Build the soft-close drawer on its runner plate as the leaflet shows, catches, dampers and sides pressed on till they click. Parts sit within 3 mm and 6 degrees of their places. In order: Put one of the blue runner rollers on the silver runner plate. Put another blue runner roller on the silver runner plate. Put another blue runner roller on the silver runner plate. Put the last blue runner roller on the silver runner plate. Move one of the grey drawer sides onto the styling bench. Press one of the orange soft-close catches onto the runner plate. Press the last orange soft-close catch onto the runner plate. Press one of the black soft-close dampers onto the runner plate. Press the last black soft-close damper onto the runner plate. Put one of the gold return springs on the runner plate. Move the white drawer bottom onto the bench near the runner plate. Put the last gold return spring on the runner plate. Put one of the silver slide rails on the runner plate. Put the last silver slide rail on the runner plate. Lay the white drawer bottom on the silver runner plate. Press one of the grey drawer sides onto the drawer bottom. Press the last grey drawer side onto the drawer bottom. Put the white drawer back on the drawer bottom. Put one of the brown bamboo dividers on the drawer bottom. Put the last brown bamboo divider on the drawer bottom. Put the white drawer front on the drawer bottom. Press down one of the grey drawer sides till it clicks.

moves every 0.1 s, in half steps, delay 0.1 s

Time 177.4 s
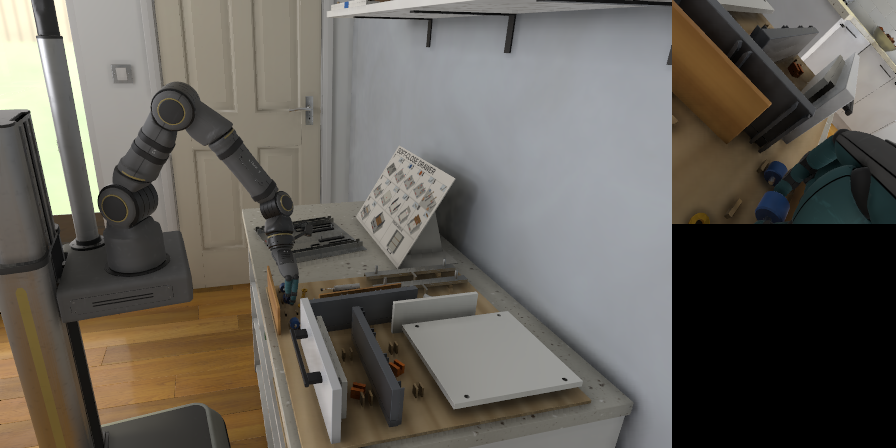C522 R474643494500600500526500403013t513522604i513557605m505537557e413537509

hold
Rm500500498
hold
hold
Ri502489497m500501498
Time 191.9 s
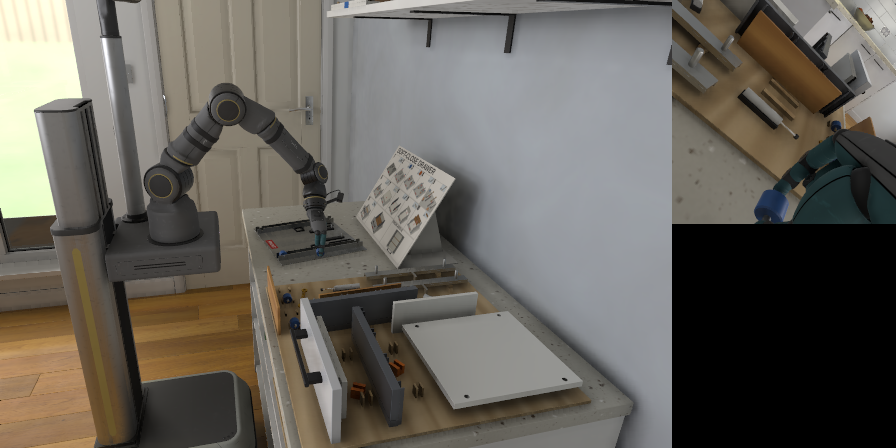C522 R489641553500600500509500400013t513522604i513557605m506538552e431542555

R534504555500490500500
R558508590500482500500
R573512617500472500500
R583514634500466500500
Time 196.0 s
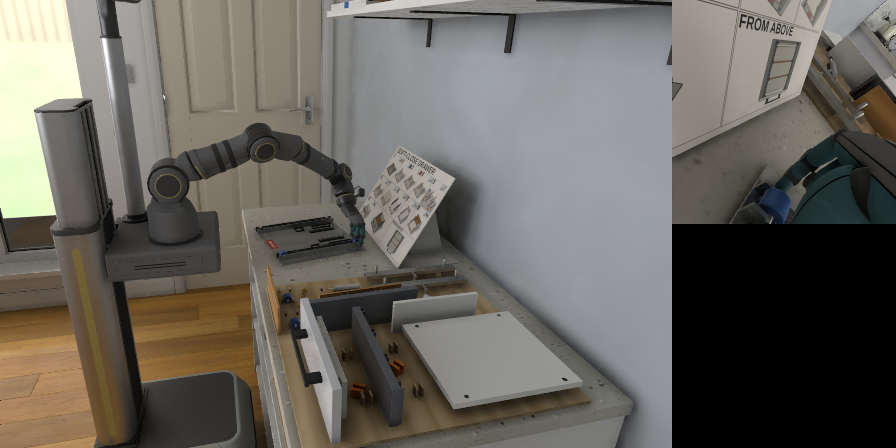C522 R516652596500600500542500409017t513520604i513561605m506538552e447571575

R500470500
R500452500t500495501
R500446498t500499500i500501500m500499504
R500458498m500498506
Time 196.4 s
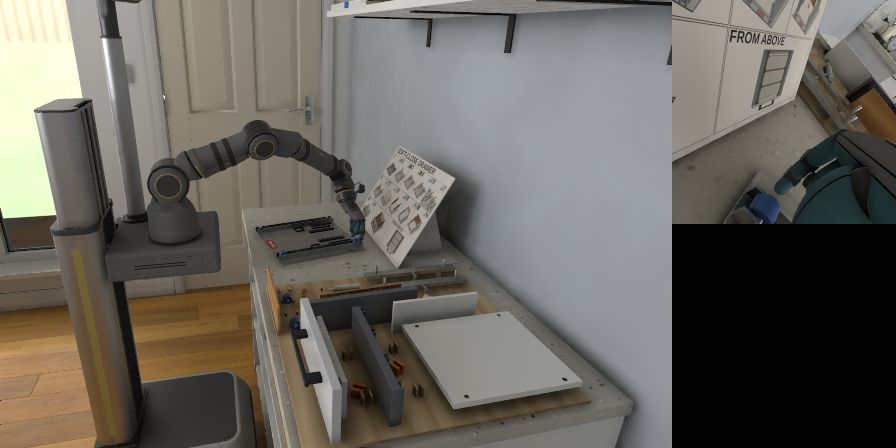C522 R516648596500600500542500409022t513515604i513560605m506538552e446569575

R500474498i500502500m500499507
Rt499501500m500499506
Rm500500504
Rm500500503
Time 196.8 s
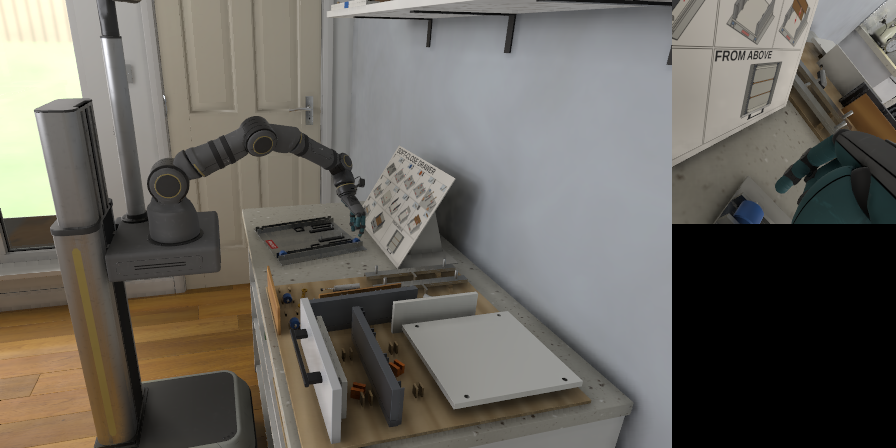C522 R516644596500600500542500409021t513516604i513562605m506536560e445566574

hold
R497498492t500497500i499503500
R485498470
R469498439500502500500i500503500
R451498405500504500500e477430438
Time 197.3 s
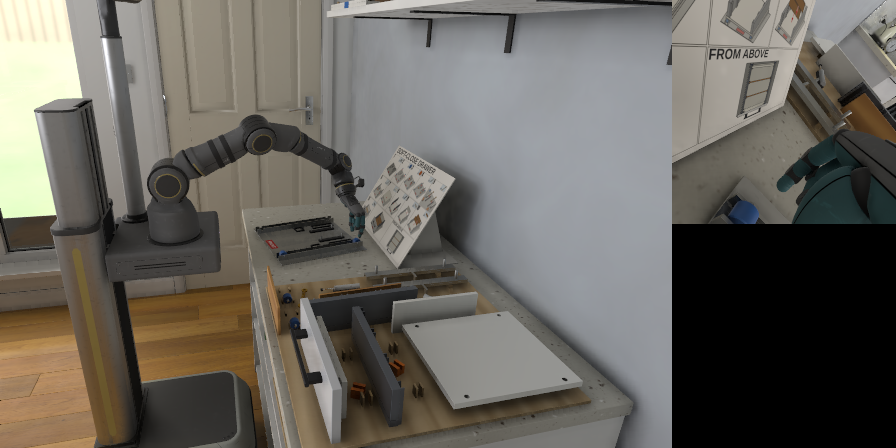C522 R515643594500600500542500409024t512514604i512565605m506536562e445565574

R440496378500506500500e466420427
R430494361500508500500e455418425
R425494353500510500500
R421496348500512502500
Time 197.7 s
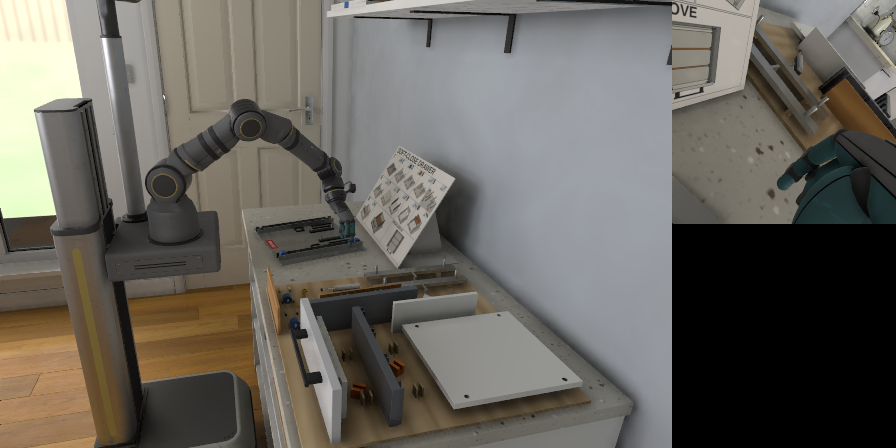C522 R506643576501600500539500408025t512513604i513566605m506536562e440554564

R420496346500512502500
R420496346500512502500
R421496348500512502500
R420496346500512502500
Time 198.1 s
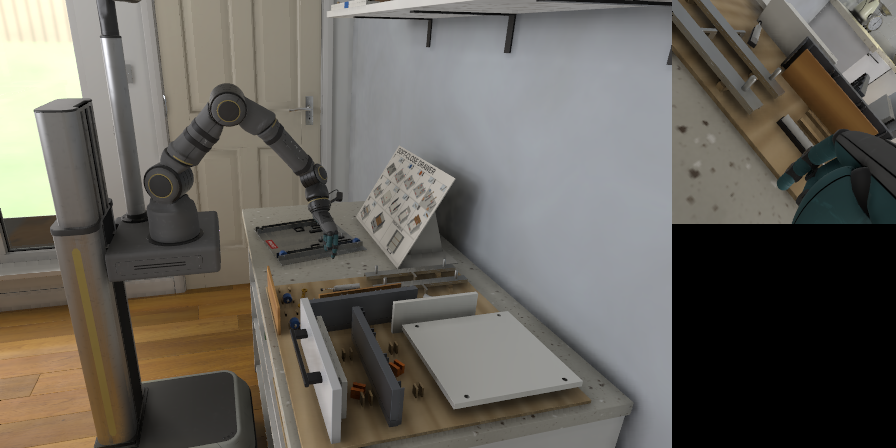C522 R494642553501600500534500406025t512513604i513566605m506536562e431543555

R421496348498512502500
R421494348498510500500
R423496354500510500500
R431496365500508500500
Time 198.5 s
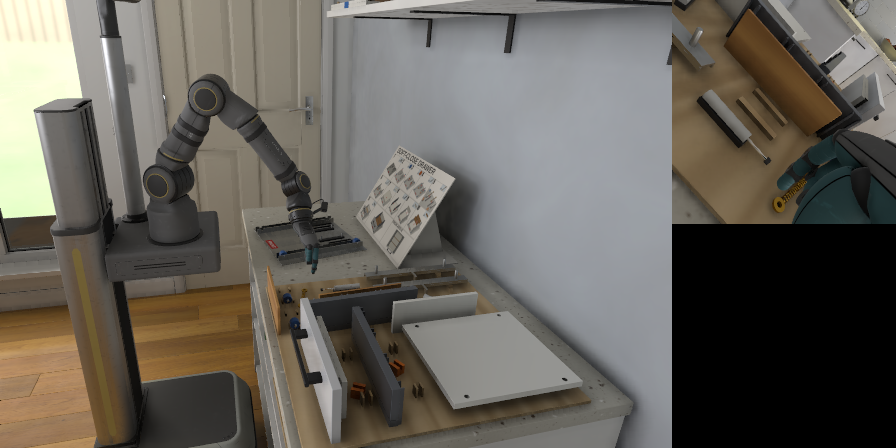C522 R482642529501600500529500404025t512513604i513566605m506536562e421536549

R438496382500506502500
R449498405500506502500
R462498428
R477498454
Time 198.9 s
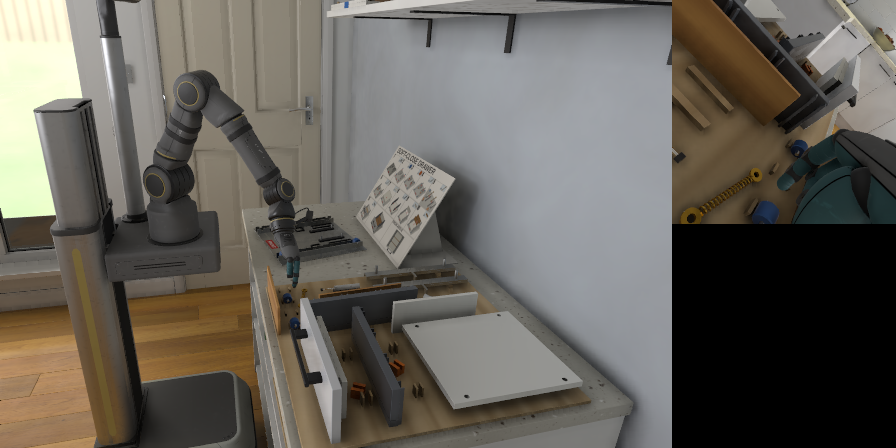C522 R473641511500600501525501403025t512513604i513566605m506536562e415534546

hold
hold
hold
hold
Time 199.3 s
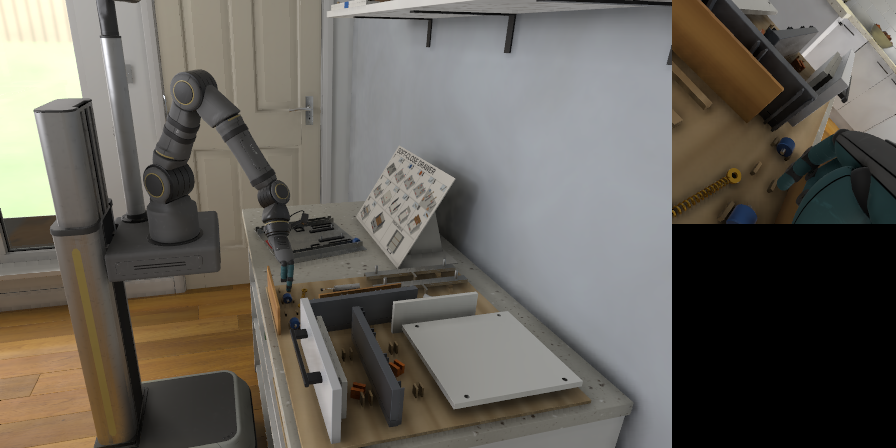C522 R470641507500600500524500403025t512513604i513566605m506536562e414533545

R502524500498508500500e521512486
R502546502498514500500
R502560502498514500500
R502556502
R502538500
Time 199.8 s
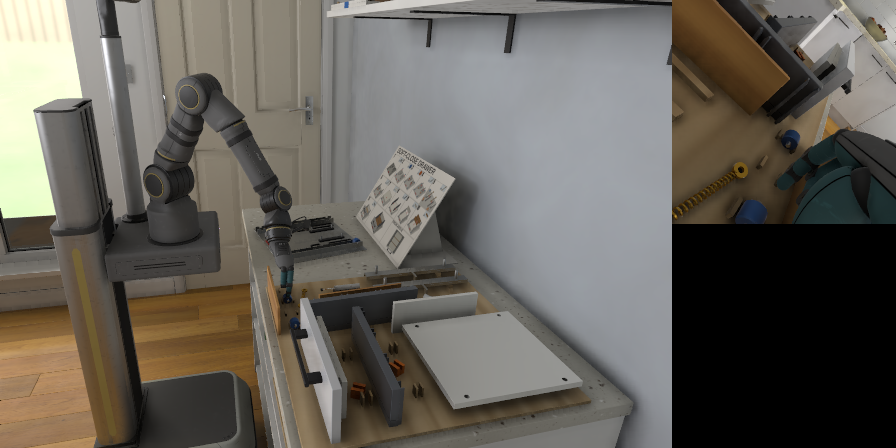C522 R470646507500600500519500402025t512513604i513566605m506536562e418536543

hold
hold
hold
hold
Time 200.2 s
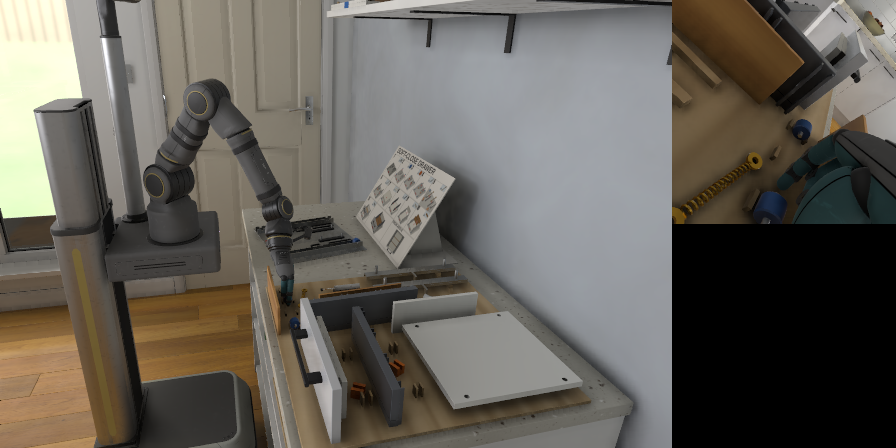C522 R471651507500600499517499402025t512513604i513566605m506536562e422538541

hold
hold
Rt500505500i500495500
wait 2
Rt500504500i500496500
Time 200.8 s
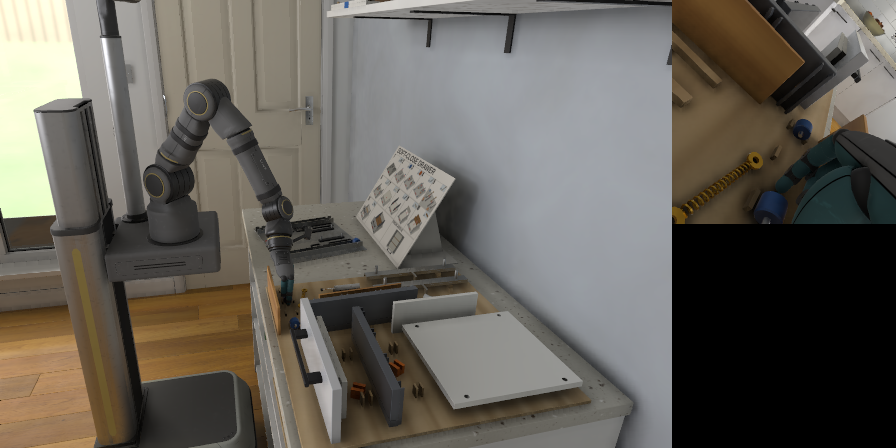C522 R471651507500600499518499402019t513517604i513562605m506536562e422538541

Ri500496500
Rt500503500i500496500
Rt500503500i500496500
Rt500499500i500499500
Rt500504499i500496499m500500499
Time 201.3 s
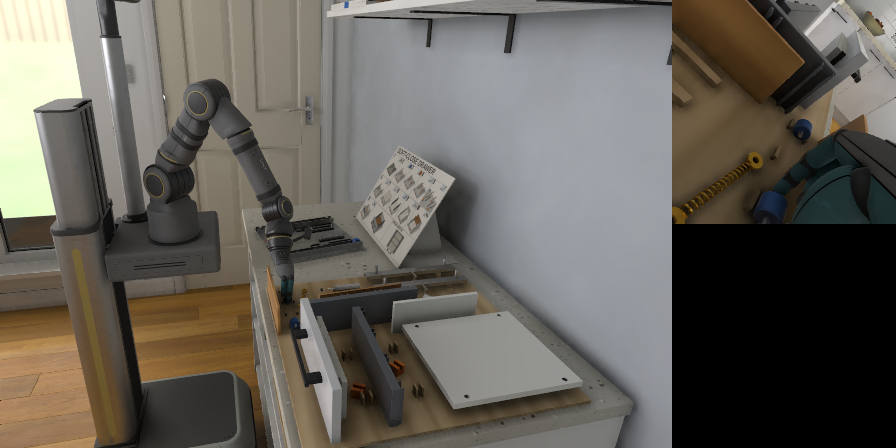C522 R471651507500600499518499402015t513520604i513558605m506536562e422538541

Rt501509498i501491498m500500497
Rt501512497i501489497
Rm500500497
R500492500t501512497i502489497m500500497
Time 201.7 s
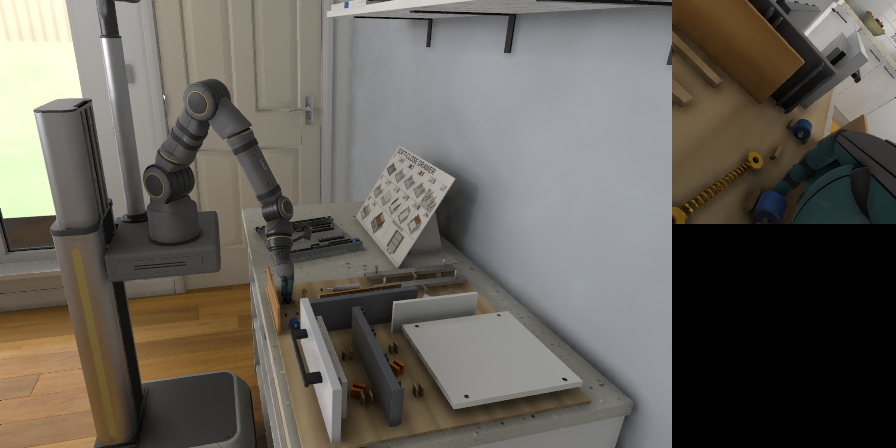C522 R471651507500600499518499402013t513521604i513557605m506536560e422538541

R500478500t501511498
R500458500m500500497
R500442502
R506442515
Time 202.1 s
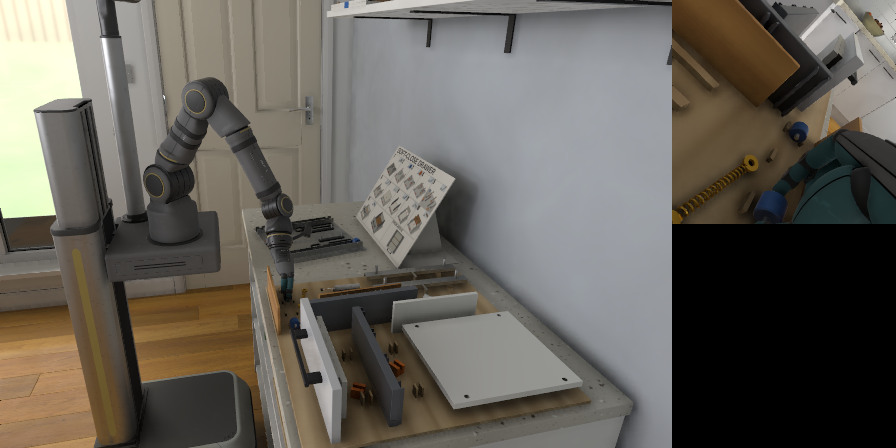C522 R471649507500600499518499402013t513521604i514557605m506536557e420537542

R515460541m500500498
R527480576500496500500
R538492606500494500500
R547498632500490500500m500501498
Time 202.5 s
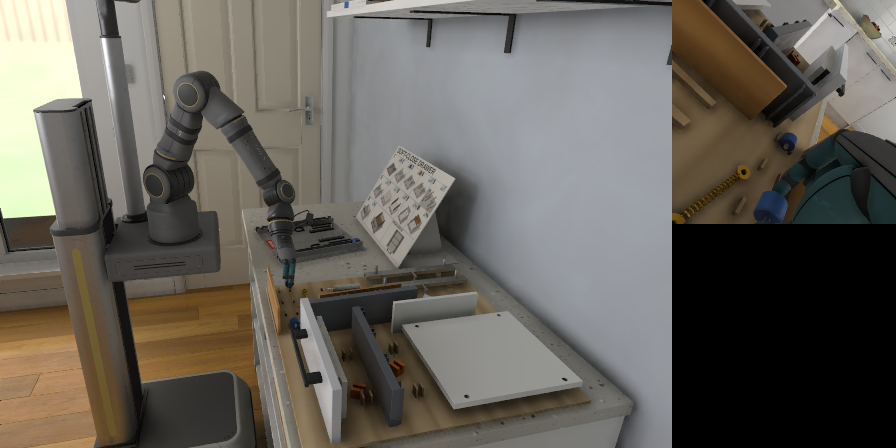C522 R472641512500600499518499402013t513521604i514557605m506537555e416534545

R551500647500488500500
R554500655502486500500
R554500657502486500500e542522530
R551500649502488500500
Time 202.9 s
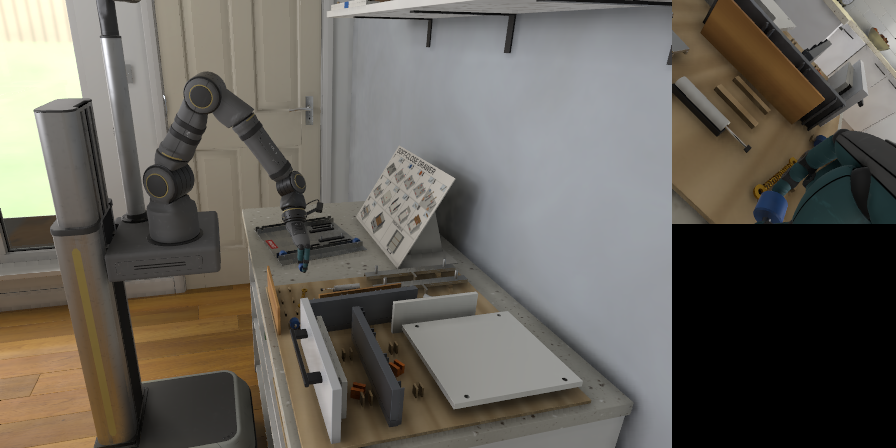C522 R480641533500600499523499403014t513521604i514557605m506537553e420535550

R545500636502490500500
R536500607
R521500566
R512500531500498500500
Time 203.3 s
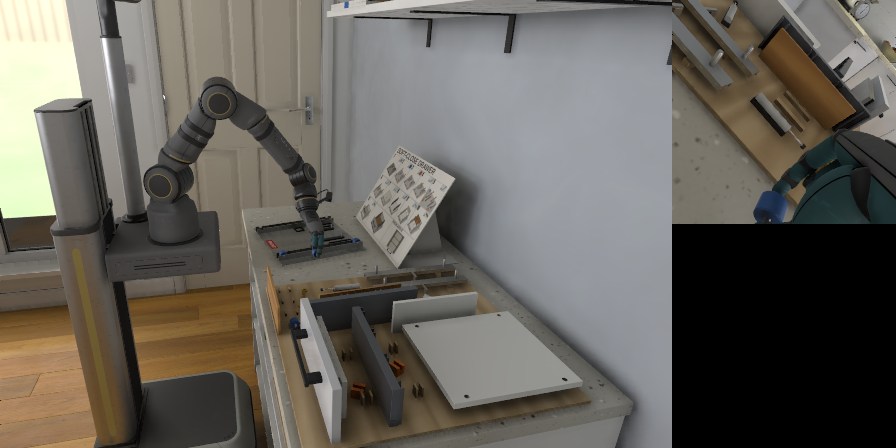C522 R487641554500600500529500404014t513521604i514557605m506538553e426539555

hold
hold
R500500500
hold
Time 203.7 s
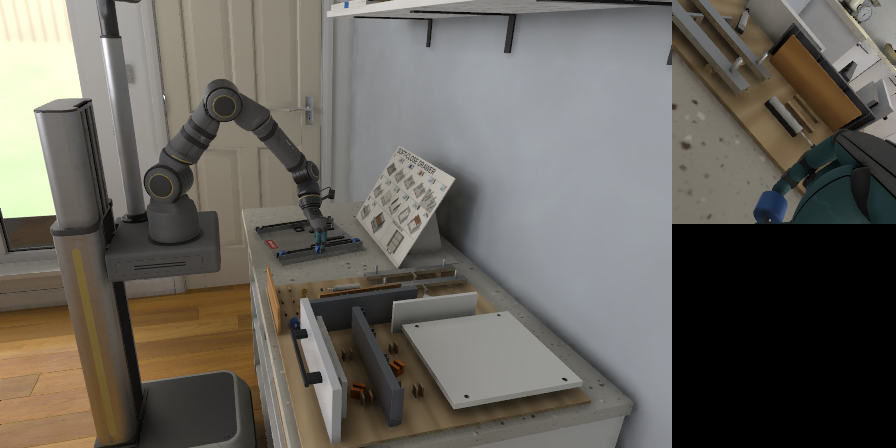C522 R488641558500600500530499405014t513521604i514557605m506538553e428540556

B500504500
B499514500
B497529500
R498498504 B496543500
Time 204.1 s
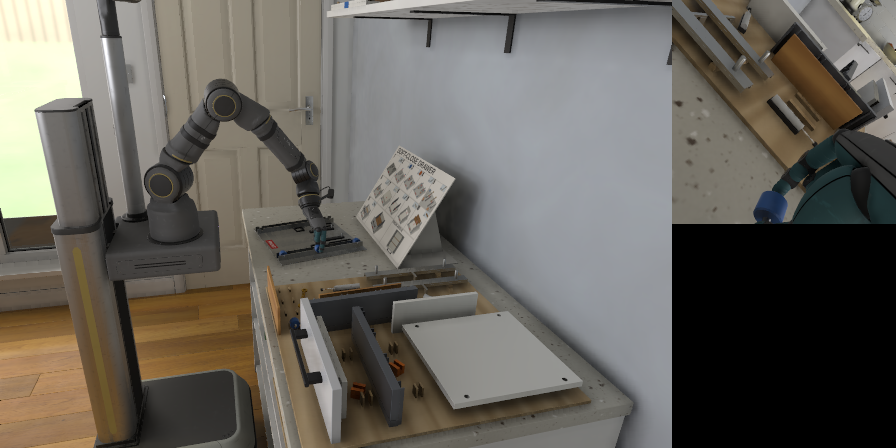C522 R487641561500600500530500405014t513521604i514557605m506538553e427540558

B496554500
B495559500
B495560500
B495556500
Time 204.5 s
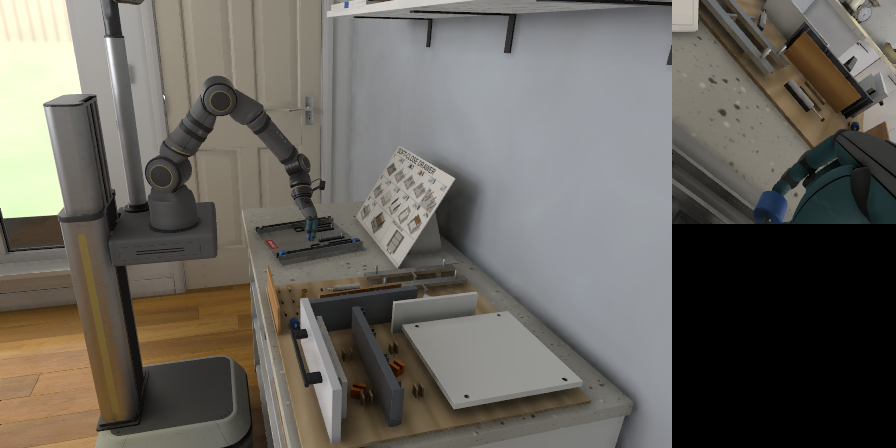C522 R480641583500600500530499405014t513521604i514557605m506538553e420540578

B496548500
B497535500
B498520500
hold
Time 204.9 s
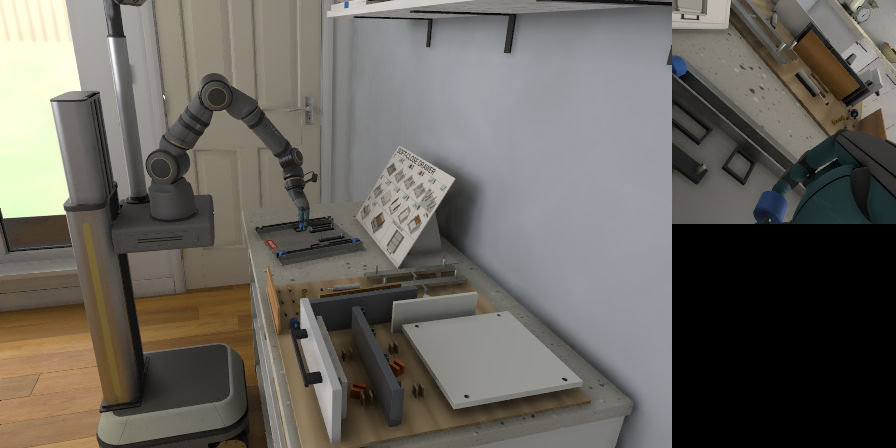C522 R474641601501600499530499405014t513521604i514557605m506538553e414540597

hold
Rt502511497i500489497
hold
hold
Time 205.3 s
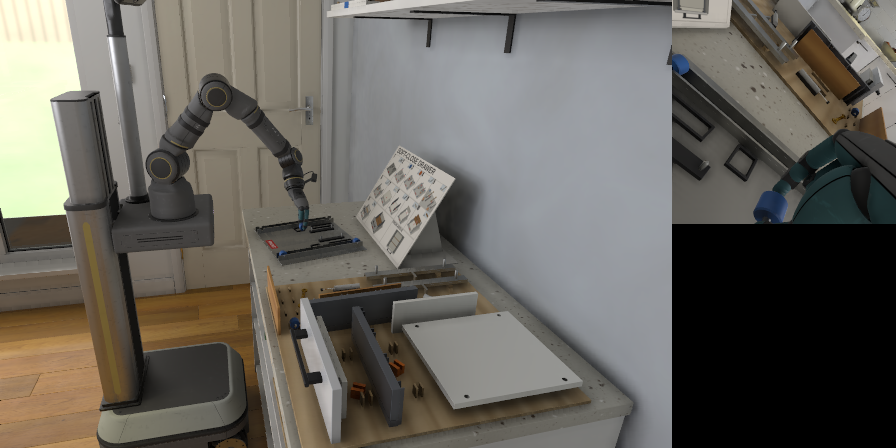C522 R474641601501600500530499405014t513521604i513557605m506538553e413540598

hold
R513502527500498500500
R525504558500496500500
R541508596498494500500
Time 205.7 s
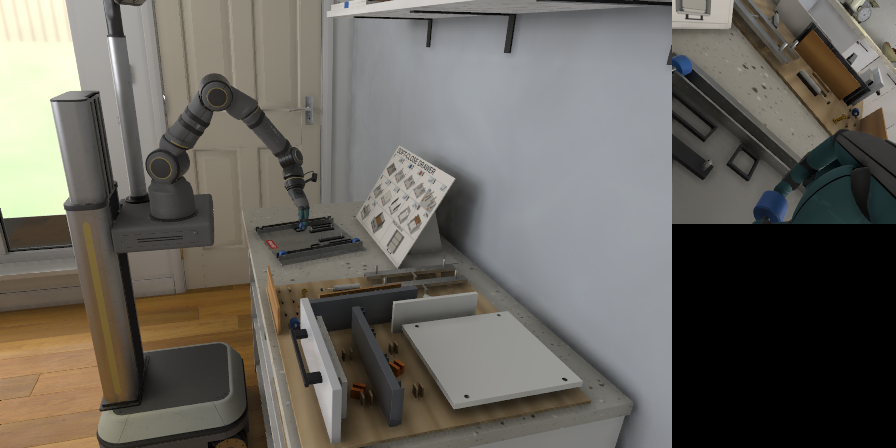C522 R474641602500600500530499405013t514521604i512557605m506538553e413540599

R552510623498490498500
R560512640498488498500
R563514648498486498500
R560514642498488498500t499511497
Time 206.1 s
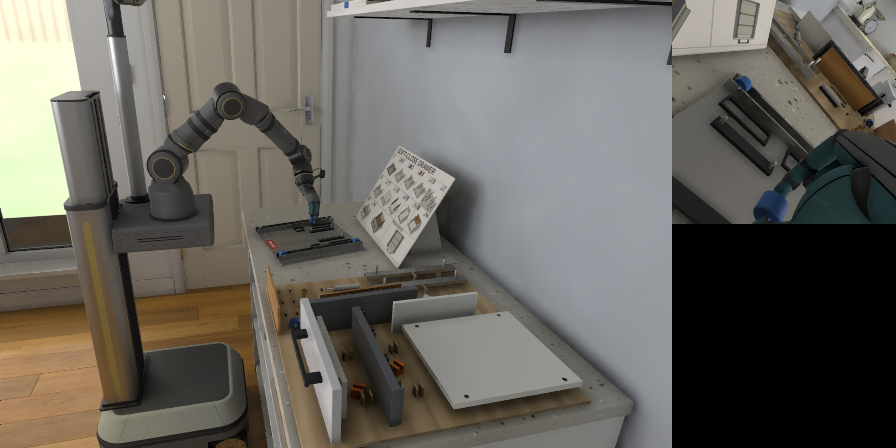C522 R482643620501600498535498406013t514521604i512557605m506538553e420547605

R555512631498490498500
R544510608498492498500e531574559
R536508585500494498500
R522504554
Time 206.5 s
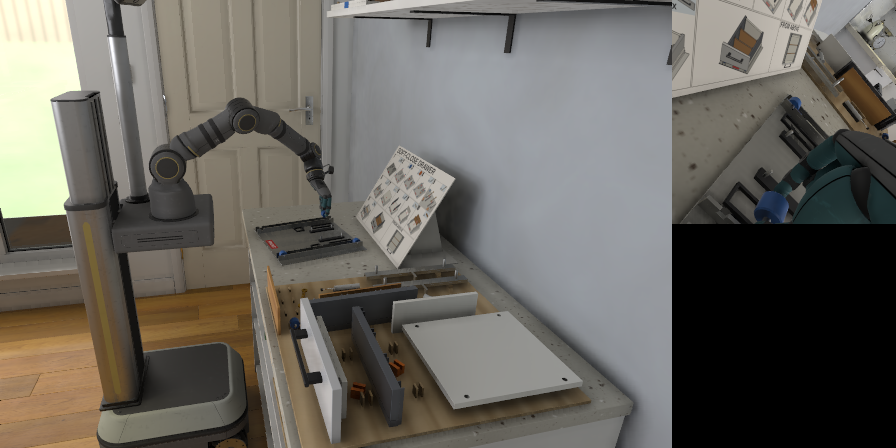C522 R491645640501600496540496408013t513521604i512557605m506538553e427559616

hold
hold
hold
hold
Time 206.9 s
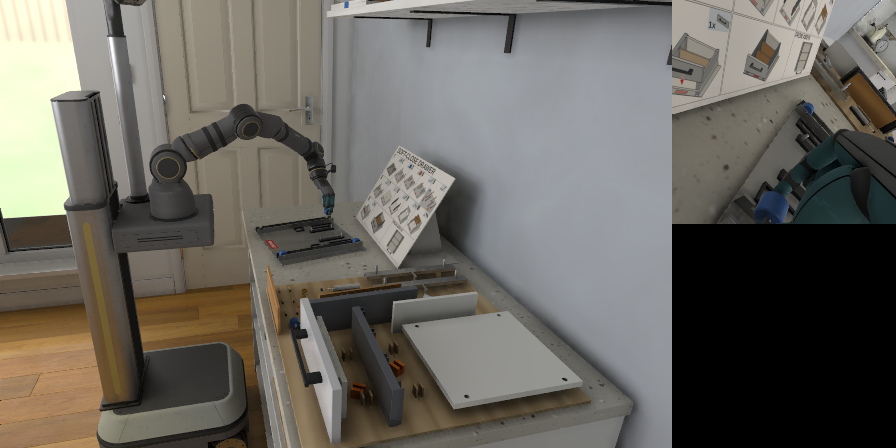C522 R493645645502600497541496409013t513521604i512557605m506538553e429565620

hold
R500502500500498500500
R500506500
R500512500500496502500
R500514500
R500514500
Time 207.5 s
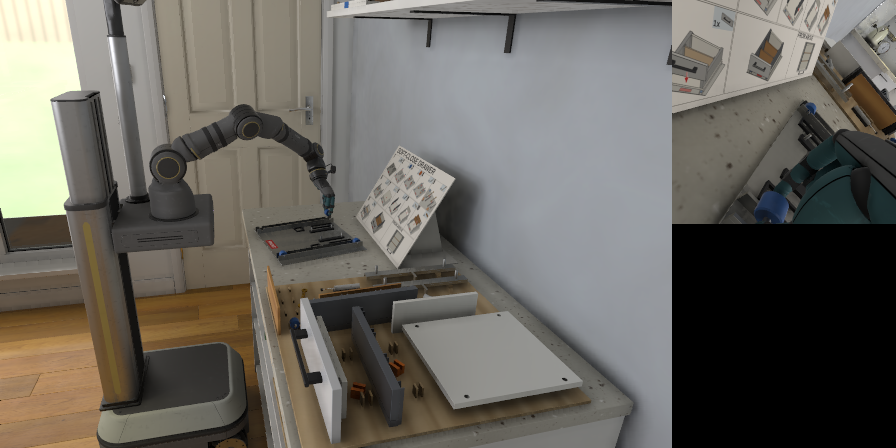C522 R493646646501600497542497409013t513521604i512557605m506538553e429565620

R500514500
R500514498
R502512498
R502512498
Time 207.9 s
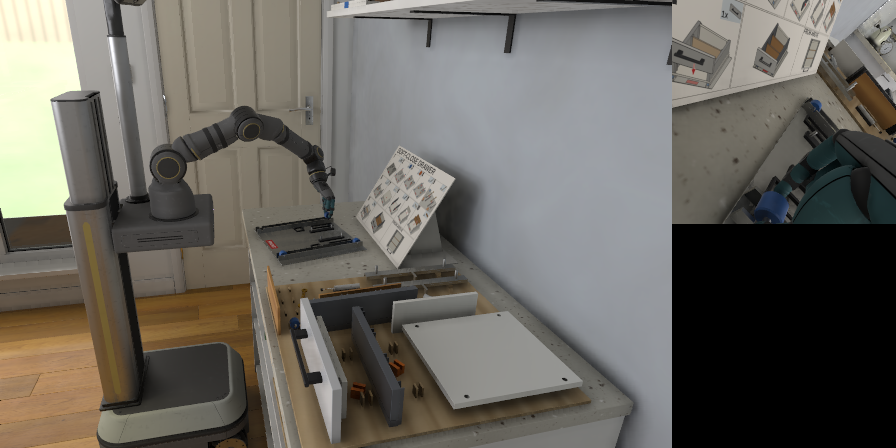C522 R493649646501600497543497410013t513521604i512557605m506538553e429566620

R500512498
R500514498
R500514500
R500514500
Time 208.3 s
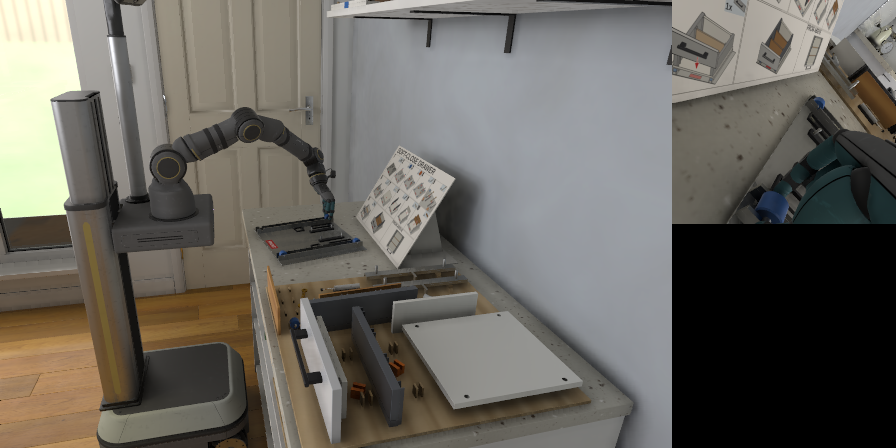C522 R493651645501600497543497410013t513521604i512557605m506538553e430567621

hold
hold
hold
R500500500
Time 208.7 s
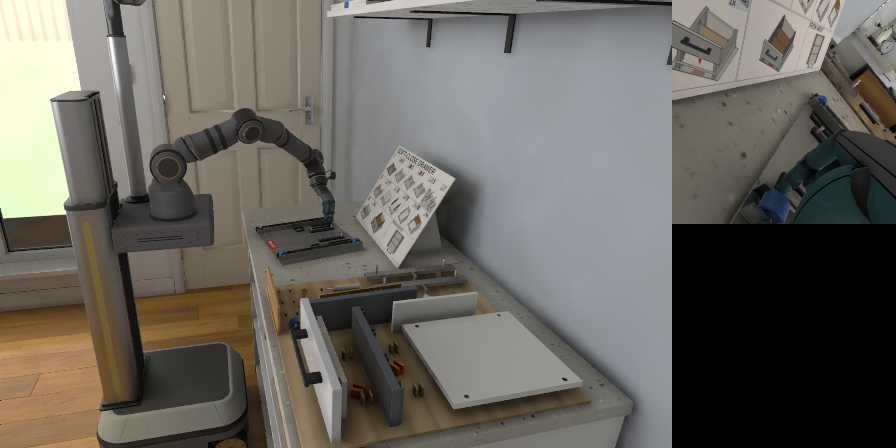C522 R493652646501600497543497410013t513521604i512557605m506538553e430568621

Rt499511497i502489497
hold
R500500498
Rt500507499i501493499
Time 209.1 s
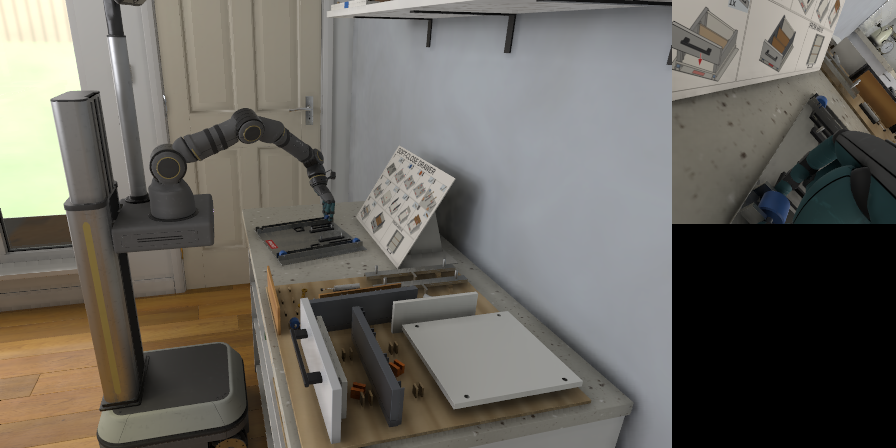C522 R493652646501600497543497410013t512521604i513557605m506538553e430568621

Rt500502500i500498500
Rt501499500i500501500
Rt501499500i500501500
Rt500498500i500502500
Rt500498500i500502500
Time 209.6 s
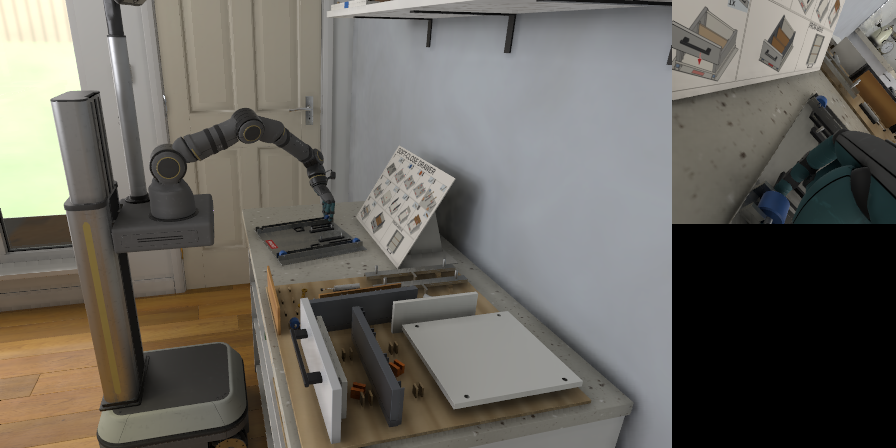C522 R493652646501600497543497410016t512519604i513559605m506538553e430568621

Rt500498500i500502500
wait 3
R502496500i500502500
R500486500
R500472500m500500502
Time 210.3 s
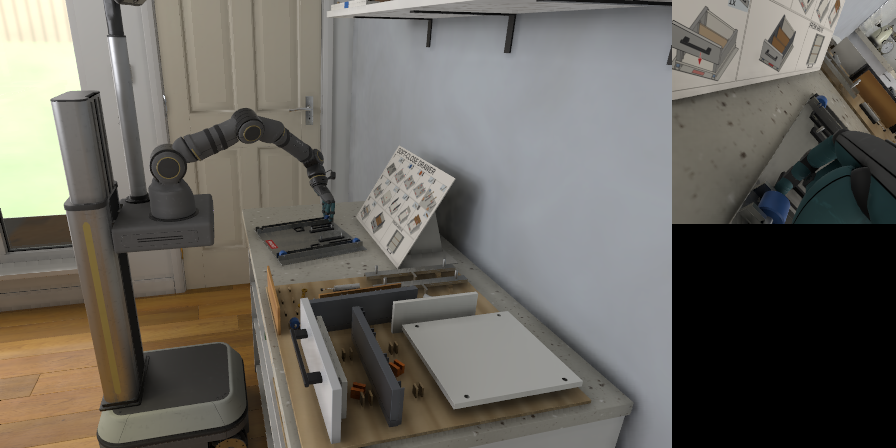C522 R493652646501600497543497410019t512518604i513561605m506538553e430568621

R500456500t500499500m500500505
R500444498m500498506
R500442498i500501500m500499506
R500450498m500500505
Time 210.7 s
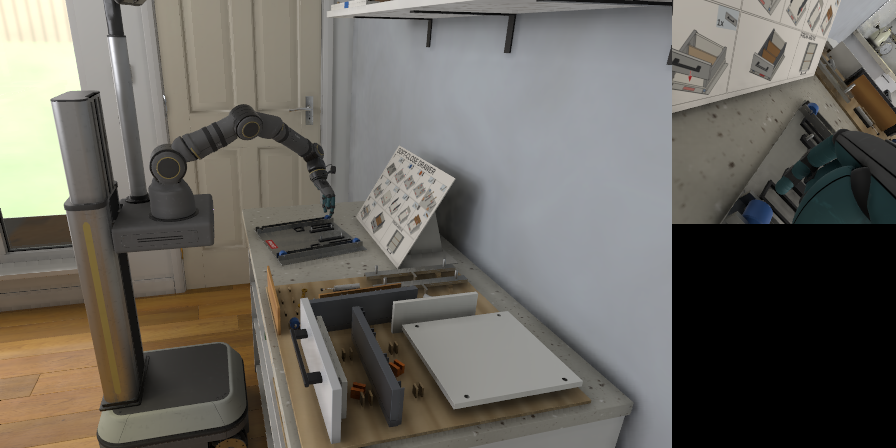C522 R493645646501600497543497410020t512517604i513562605m506536558e429565620

R500466498
hold
hold
hold
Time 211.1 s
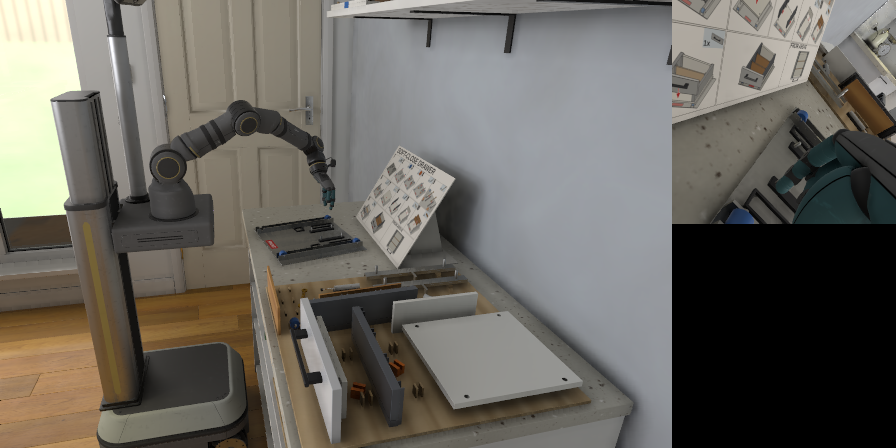C522 R493640646501600497543497410020t512517604i513563605m506537562e427562620

Rm500500501
hold
Rt501499501
Rt501495501i501505501m499500505
Rt500487502i502515502m499505522
Rt500479500i504520500m498526538
Rt500478498i503518499m499546537
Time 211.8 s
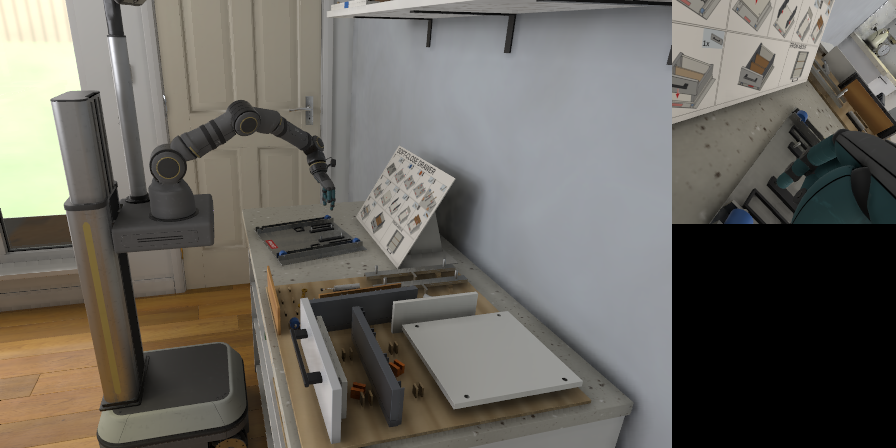C522 R493640646501600497543497410033t512509606i514573607m503537575e427562620

Rt500484497i502512497m500548523
Rm500532507
Rm499515500
hold
